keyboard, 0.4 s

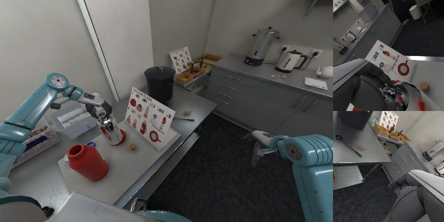R 358 453 242, 0 100 0, 25 0 97, 96, tips 15 -12 123, 21 106 124, 4 106 125. L -337 424 419, 0 100 -1, -96 0 -28, 37, tips 15 -20 124, 22 -71 125, 4 -72 125. Base. Head 14 43. Camera 740, 0 68 73, 100 0 0

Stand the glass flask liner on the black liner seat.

L> a23 f12 w45 q6 x15
